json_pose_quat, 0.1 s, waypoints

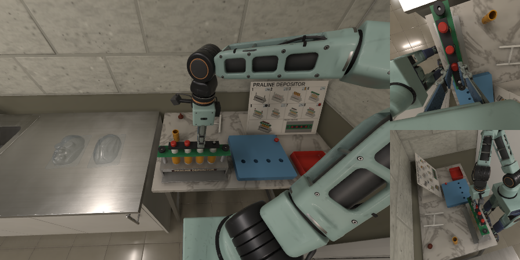R 331 99 231, 0 1 -100, 100 0 0, 20. Base. Camera -2 132 647, 68 -2 -73, -3 -100 0
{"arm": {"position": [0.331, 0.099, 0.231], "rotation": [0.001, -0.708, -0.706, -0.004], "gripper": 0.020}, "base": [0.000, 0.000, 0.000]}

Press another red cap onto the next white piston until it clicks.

{"arm": {"position": [0.331, 0.099, 0.219], "rotation": [-0.002, -0.709, -0.705, 0.000], "gripper": 0.011}}
